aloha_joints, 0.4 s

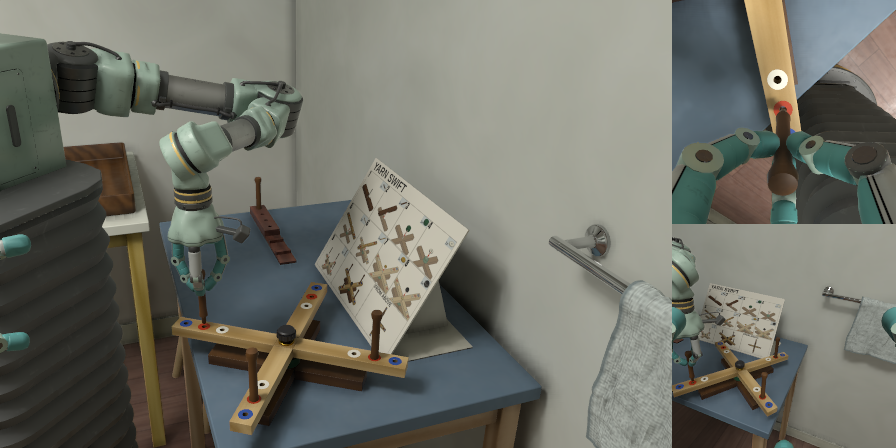R joints 13 30 27 134 -105 95 -119, 390 -200 1168, 43 90 -7, 82 -42 -39, 142, tips 0 -82 147, 71 41 147, -71 41 147. L joints 73 49 -90 142 -144 110 -1, 311 194 926, 1 0 -100, 53 -85 1, 7, tips 0 11 146, 10 -6 146, -10 -6 146. Torso joints 420. Base. Camera 929 -554 1477, -40 82 -42, 89 45 2
[1.273, 0.862, -1.570, 2.482, -2.505, 1.927, -0.022, 0.05, 0.000, 0.011, 0.146, 0.010, -0.006, 0.146, -0.010, -0.006, 0.146, 0.232, 0.518, 0.469, 2.335, -1.827, 1.655, -2.069, 1.00, 0.000, -0.082, 0.147, 0.071, 0.041, 0.147, -0.071, 0.041, 0.147, 0.420, 0.000, 0.000, 0.000]

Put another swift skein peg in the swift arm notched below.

[1.253, 0.862, -1.584, 2.477, -2.529, 1.914, -0.018, 0.04, 0.000, -0.007, 0.135, -0.011, 0.005, 0.132, 0.012, 0.008, 0.130, 0.232, 0.518, 0.469, 2.335, -1.827, 1.655, -2.069, 1.00, 0.000, -0.082, 0.147, 0.071, 0.041, 0.147, -0.071, 0.041, 0.147, 0.420, 0.000, 0.000, 0.000]
